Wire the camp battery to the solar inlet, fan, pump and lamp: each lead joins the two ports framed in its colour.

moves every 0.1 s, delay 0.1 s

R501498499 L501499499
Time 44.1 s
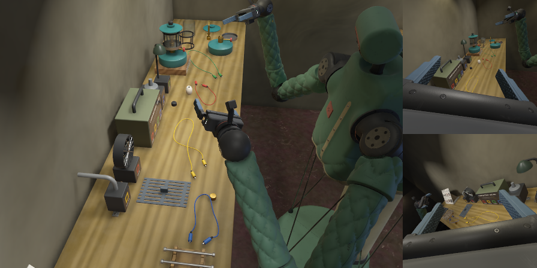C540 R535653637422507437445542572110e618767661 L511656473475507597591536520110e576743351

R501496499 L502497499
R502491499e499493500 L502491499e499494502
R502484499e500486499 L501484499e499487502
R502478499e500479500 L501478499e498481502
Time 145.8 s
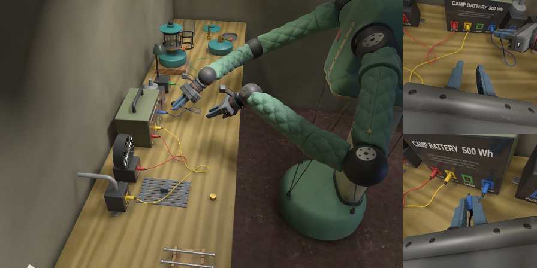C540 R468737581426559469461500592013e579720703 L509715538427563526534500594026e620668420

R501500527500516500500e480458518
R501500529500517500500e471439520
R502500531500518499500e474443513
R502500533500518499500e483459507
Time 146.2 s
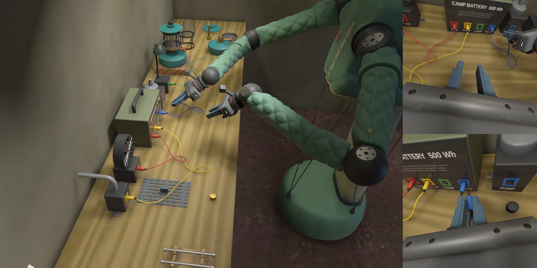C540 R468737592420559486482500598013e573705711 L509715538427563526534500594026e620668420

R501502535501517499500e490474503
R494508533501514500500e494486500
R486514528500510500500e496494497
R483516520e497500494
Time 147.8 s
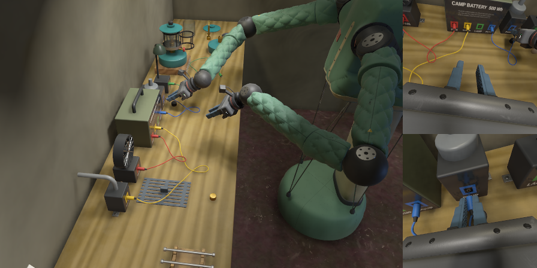C540 R458746611420559510511499599013e567691713 L509715538427563526534500594026e620668420

R496498502
R495498502
R495498502
R494498502
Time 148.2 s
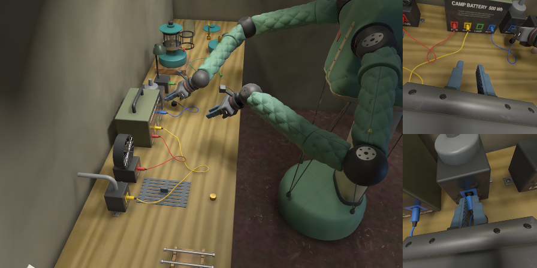C540 R456746612420559510511499599013e567691712 L509715538427563526534500594026e620668420

R493498501
R492498501
R491498502
R491498502
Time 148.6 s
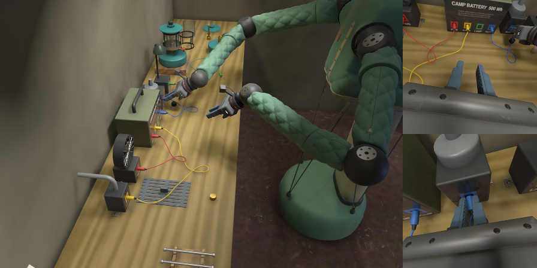C540 R454746612421560510512499599013e566691711 L509715538427563526534500594026e620668420

R489498502
R501499501500500500500
R501499501500500501500
hold
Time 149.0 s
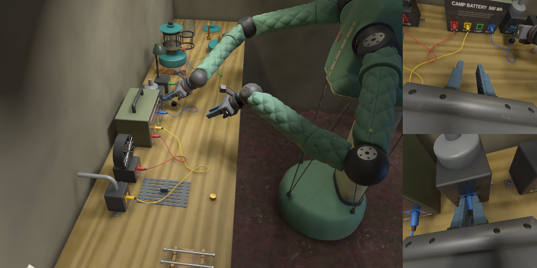C540 R454746612421561510512499599013e566691711 L509715538427563526534500594026e620668420

hold
hold
hold
R500498500
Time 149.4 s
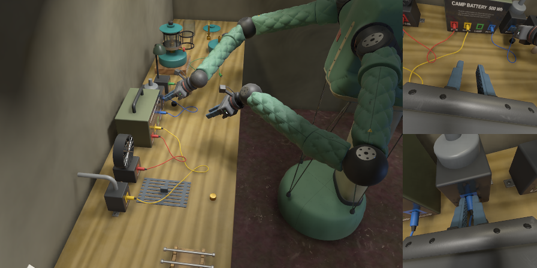C540 R454746612420560510512499599013e567691711 L509715538427563526534500594026e620668420

R501498500
R502498500
hold
hold
R502498500500500501514
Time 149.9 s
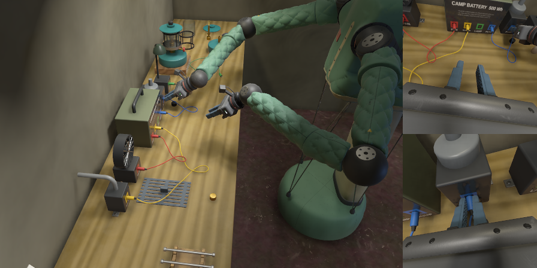C540 R454746612420560510512499599013e567691711 L509715538427563526534500594026e620668420

hold
hold
hold
R506495501 L502499507500501500500
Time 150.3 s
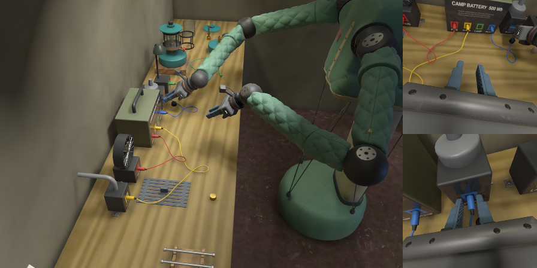C540 R454746612420559510512499599027e567692711 L509715538427563526534500594026e620668420

R515487500 L503498517500502500500
R524481503499499499500 L504498529500505500500
R532479510499497498500e507491523 L506498540500511500500
R533482517500492497500 L507498547500515500500
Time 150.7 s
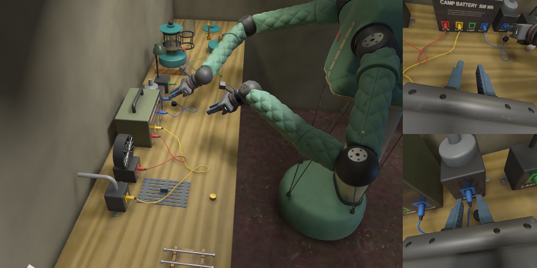C540 R462740613421560509511500599027e568691715 L510715547429563531540500592026e616671422

R527490524500487495500 L508498548500516500500e473513518
R521497527500484494500 L508499550500516500500e471512519
R518499525500483494500 L508499550500516501500e470512521
R517499521500483493500 L508498548500516500500e470511522
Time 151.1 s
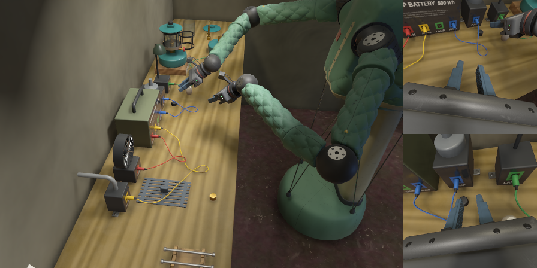C540 R473737622425566493491499600027e575684733 L513715568438563547561500580026e605677429

R517498521501483493500 L508498546500515500500e471511522
R517498522501482494500 L507498540501512500500e474509522
R518497523501482495500 L506499529500507500500e480509518
R518498523502483496500 L504498517e486505512
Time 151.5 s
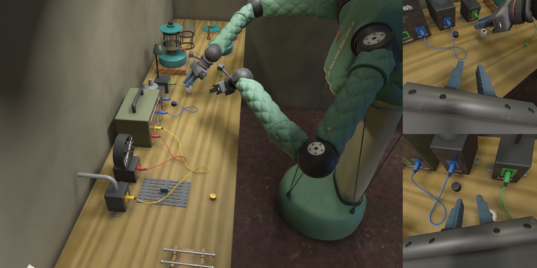C540 R480737632435572476465500594027e583675748 L515715587449563558575500566026e594681438

R518497523502482496500 L503498508e492504507
R518498522502482496500
R518498523501482497500
R518497524501482498500
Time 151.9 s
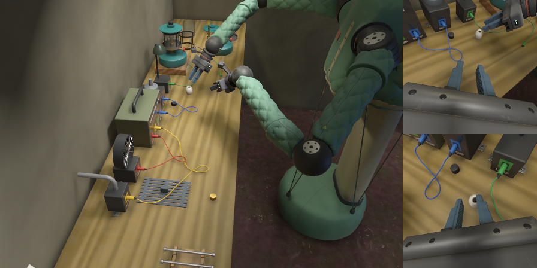C540 R488736641448577462441500581027e590666759 L516714590449563559576500565026e591682440

R518498524501482498500
R518498524501482498500
R518497524501482499500e514492513
R519497523500482500500
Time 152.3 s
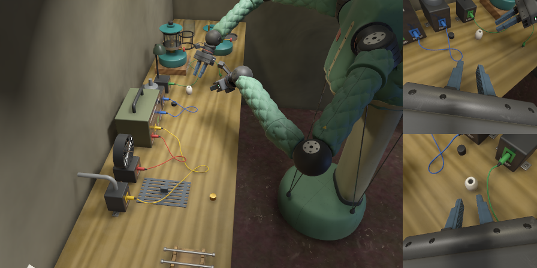C540 R495736652461578451422500562027e599659768 L516714590449563559576500565026e591682440

R519497524499481501500
R518497523498481501500
R519498523498482500500
R519497522497482501500
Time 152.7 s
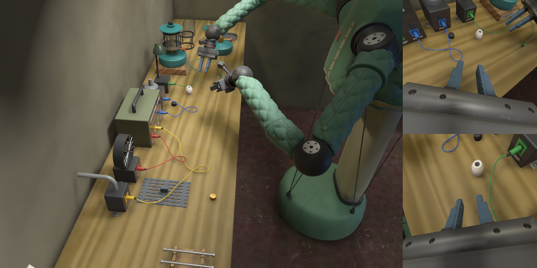C540 R503735663476577441408500538027e608659775 L516714590449563559576500565026e591682440

R519497523496482501500
R518496522496482501500
R518496523496482501500
R519497522495482500500e505509501
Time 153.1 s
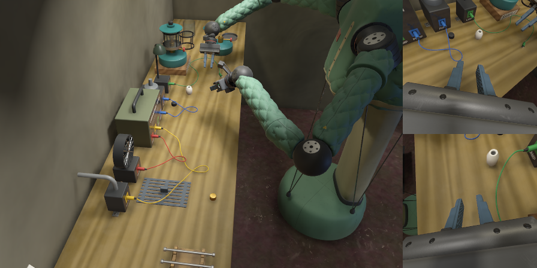C540 R511734673492573432401500512027e617664779 L516714590449563559576500565026e591682440

R519497523495482500500e503507500
R518496523495483500500
R519497523494483499500
R522502525494484499500
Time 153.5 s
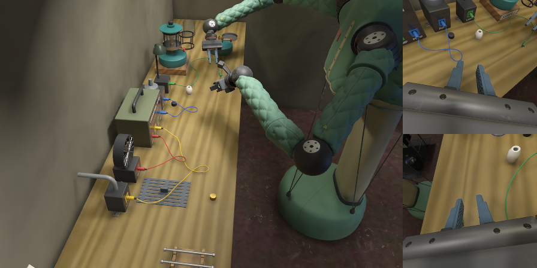C540 R519733683511567427401500485027e622667782 L516714590449563559576500565026e591682441

R524511526496487499500
R521518520497490499500
R512520506
R505516497
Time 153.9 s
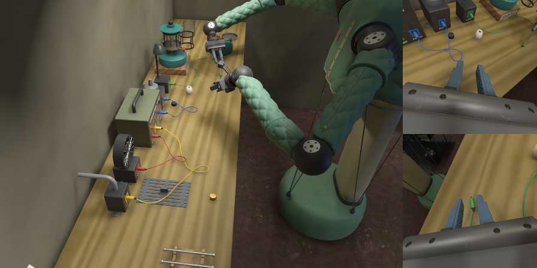C540 R527739693525562426405500468027e626670783 L516714590449563559576500565026e591682440

R501507497
hold
hold
hold
hold
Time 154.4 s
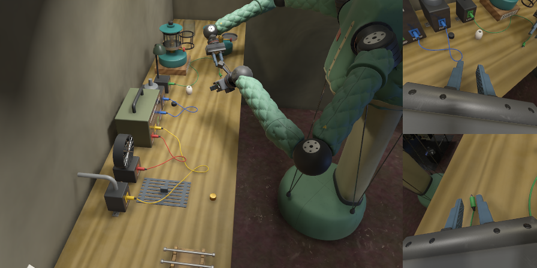C540 R528742692525562426405500468027e626672782 L516714590449563559576500565026e591682441

hold
R501498498e491499496 L501500498
hold
hold
hold
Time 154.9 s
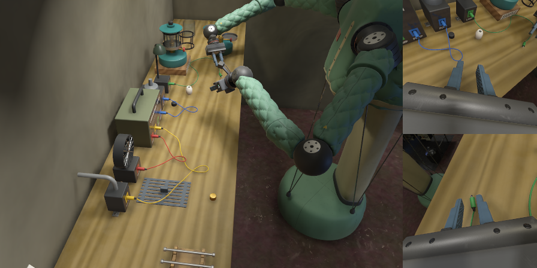C540 R528742692525562426405500468027e625671783 L516715590449563559576500565026e591682440

R502508495500499500500
R504517490
R504521489501499500500
R504521491
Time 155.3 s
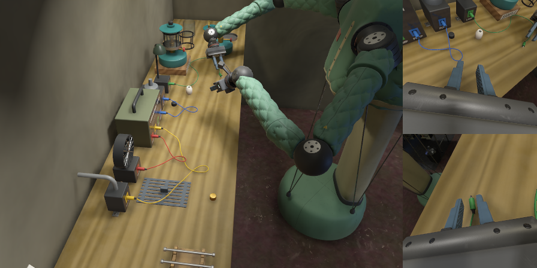C540 R529748689526562426406500467027e624673781 L516715590449563559576500565026e591682440

R503518494
R502512497
R501505499
hold
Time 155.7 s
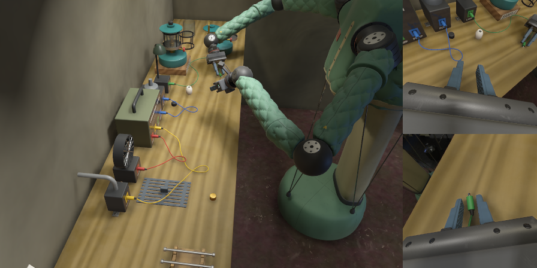C540 R529755687526563427406501466027e623677780 L516715590449563559576500565026e591682440

hold
R501498500500500500474
hold
hold
R501499499
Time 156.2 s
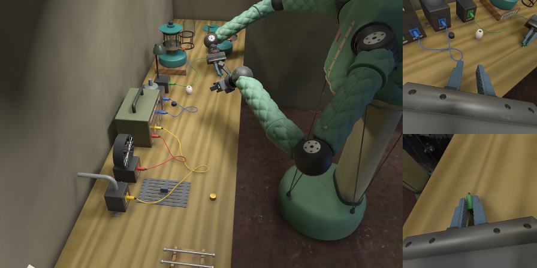C540 R529755687527563427406501466013e622677780 L516715590449563559576500565026e591682440

hold
hold
R501486499
R501473498
R503463492501501501500e499486503
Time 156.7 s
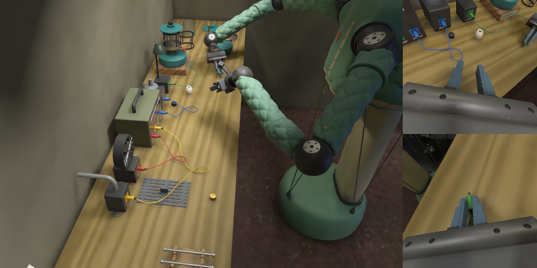C540 R529751687526563427406501467012e623677780 L516715590449563559576500565026e591682440

R505460483502503500500e499485503
R509470469503507500500e499489502
R512483457504512500500e497493500
R513492453505515499500e494495498
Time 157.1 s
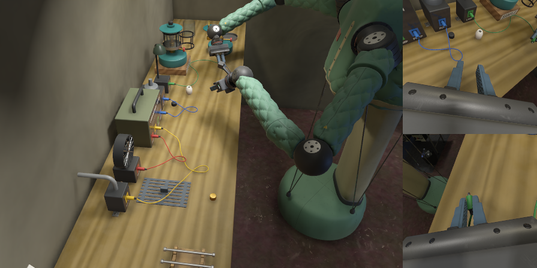C540 R532738677520566428403501474012e625670783 L516715590449563559576500565026e591682440

R511495455506516499500e490494496
R512497455506517498500
R512497456506518498500
R512497455506519498500
